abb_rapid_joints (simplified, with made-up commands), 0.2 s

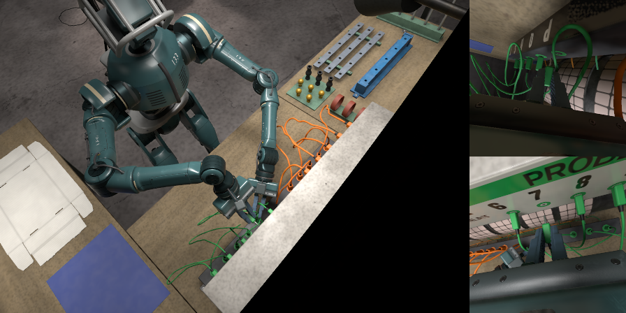R joints 101 30 -93 76 -101 72 -130, 648 -154 287, 50 4 -87, -1 -100 -5, 11. L joints 67 15 -88 65 -80 20 -32, 612 -85 97, 40 -77 -50, 88 47 0, 11. Torso joints 392. Base. Camera 870 -337 1134, -40 31 -86, 72 68 -9
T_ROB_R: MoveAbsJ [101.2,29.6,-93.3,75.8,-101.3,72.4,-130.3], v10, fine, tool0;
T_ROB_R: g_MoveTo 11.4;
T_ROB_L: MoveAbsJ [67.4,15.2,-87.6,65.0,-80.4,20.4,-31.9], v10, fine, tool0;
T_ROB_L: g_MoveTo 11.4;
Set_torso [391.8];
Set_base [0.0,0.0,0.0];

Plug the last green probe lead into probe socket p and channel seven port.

T_ROB_R: MoveAbsJ [100.1,27.7,-94.9,73.7,-103.7,71.3,-130.6], v100, fine, tool0;
T_ROB_R: g_MoveTo 0.0;
T_ROB_L: MoveAbsJ [66.4,13.1,-84.7,60.5,-77.6,22.7,-37.6], v100, fine, tool0;
T_ROB_L: g_MoveTo 0.0;
Set_base [0.1,0.0,0.0];
